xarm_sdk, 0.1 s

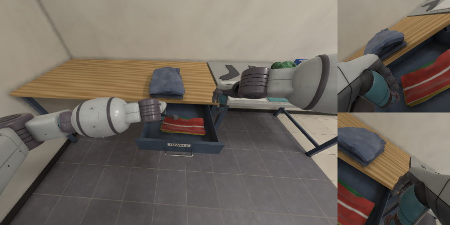R 716 -214 926, 9 0 -100, 100 2 9, 56, tips 21 20 153, 30 96 154, 6 96 155. L 676 87 828, 13 0 -99, -99 -2 -13, 4, tips 21 -46 154, 30 -70 155, 6 -70 154. Base. Head 5 45. Camera 236 7 1328, 70 6 -71, 9 -100 0
right.set_servo_cartesian([715.6, -214.2, 926.0, 174.6, -0.2, 91.2])
right.set_gripper_position(399)
right.move_thumb(21.4, 19.7, 153.1)
right.move_index(30.0, 95.9, 154.2)
right.move_middle(5.8, 96.0, 154.8)
left.set_servo_cartesian([675.9, 86.7, 828.5, -172.5, -0.1, -88.9])
left.set_gripper_position(29)
left.move_thumb(21.4, -45.7, 153.6)
left.move_index(29.7, -70.1, 154.6)
left.move_middle(6.0, -70.1, 154.1)
base.move(0.0, 0.0, 0.0)
head.move(5.0, 45.0)

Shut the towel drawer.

right.set_servo_cartesian([715.2, -214.1, 926.4, 174.6, -0.1, 91.2])
right.set_gripper_position(400)
right.move_thumb(21.4, 19.8, 153.1)
left.set_servo_cartesian([643.7, 78.9, 828.5, -171.5, 0.0, -88.9])
left.set_gripper_position(31)
left.move_thumb(20.8, -45.9, 152.8)
left.move_index(29.7, -70.1, 154.0)
base.move(0.0, -0.1, 0.0)
